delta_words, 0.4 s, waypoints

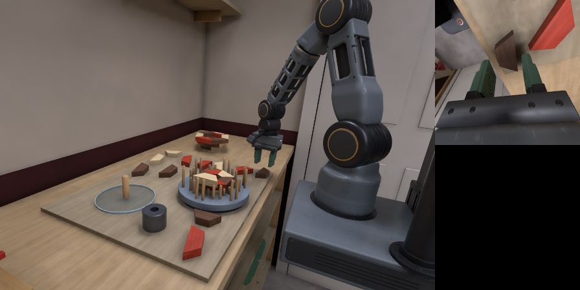R 193 301 843, -1 100 -2, -84 0 54, 43. Base. Camera 373, 2 29 96, 100 -7 0

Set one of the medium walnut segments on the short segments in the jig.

R right 5 down 35 away 5 tipaway 1 cw 1 tipright 1 B500500500
